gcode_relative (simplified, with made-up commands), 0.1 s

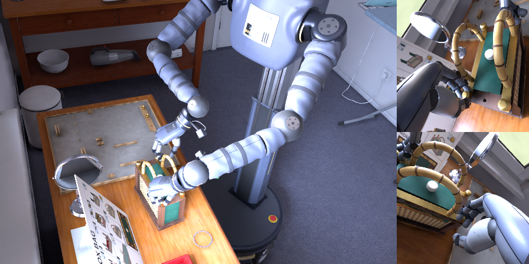R 501 -40 151, 1 -1 -100, 88 -48 1, 21, tips 15 28 124, 24 68 126, 5 60 123, -10 41 65, -22 40 58. L 649 97 146, 0 0 -100, -39 92 0, 7, tips 14 -36 124, 24 -59 126, 5 -56 125, -10 -43 56, -22 -42 51. Base. Camera 1247 684 1202, -58 -46 -67, -68 73 9

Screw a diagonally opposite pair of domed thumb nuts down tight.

T1 G91 G1 X-0.3 Y-0.2 Z-0.1 A0.1 B-0.2 C6.9 S26.2
T2 G91 G1 X0.0 Y0.0 Z0.0 A0.0 B0.0 C0.0 S0.0
